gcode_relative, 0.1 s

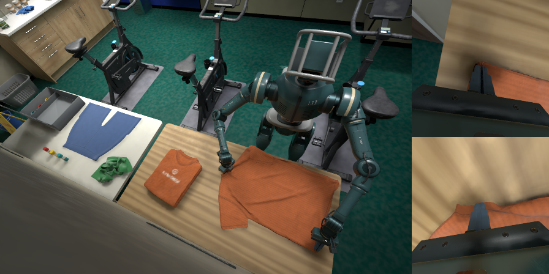R 437 -285 814, 0 -1 -100, -94 34 0, 0. L 676 314 837, 48 0 -88, -1 -100 -1, 2. Base. Camera 881 -66 2079, -43 -31 -85, -41 90 -13

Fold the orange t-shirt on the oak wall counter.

T1 G91 G1 X0.0 Y0.0 Z0.0 A0.0 B0.0 C0.0 S1.2
T2 G91 G1 X1.9 Y2.6 Z-2.0 A0.0 B-0.2 C0.1 S4.4
